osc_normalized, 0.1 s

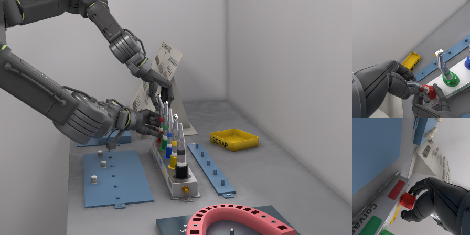R 540 163 57, 90 -13 -42, 14 99 0, 40, tips 12 13 104, 20 65 105, 5 66 105, -9 34 55, -18 32 50. L 539 165 135, -1 0 -100, -100 -9 0, 8, tips 12 -29 104, 19 -50 106, 3 -47 106, -11 -43 102, -24 -44 92. Base. Camera 329 -1433 514, 15 96 -25, 99 -16 -3

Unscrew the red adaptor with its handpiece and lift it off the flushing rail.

[0.000, -0.003, -0.003, 0.001, 0.006, -0.066, 0.01, 0.000, 0.000, 0.000, 0.000, 0.000, 0.000, 0.000, 0.000, 0.000, 0.000, 0.000, 0.000, 0.000, 0.000, 0.000, -0.002, 0.001, -0.003, -0.003, 0.000, 0.298, 1.00, 0.000, 0.000, 0.000, -0.001, 0.006, -0.002, 0.000, 0.000, 0.000, 0.000, 0.000, 0.000, 0.000, 0.000, 0.000, 0.000, 0.000, 0.000]
